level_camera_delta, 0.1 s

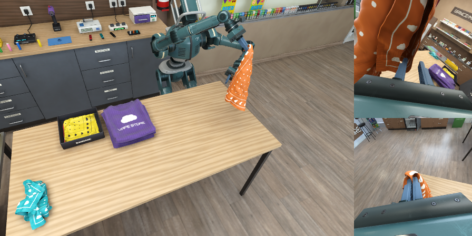R 413 549 1085, 65 58 -50, -60 -1 -80, 3. L 384 810 1115, -45 13 -88, -87 -29 40, 29. Base. Camera 1102, 4 72 70, 100 -6 0

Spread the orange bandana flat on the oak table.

R500500500500500500497 L499506498 B500500500
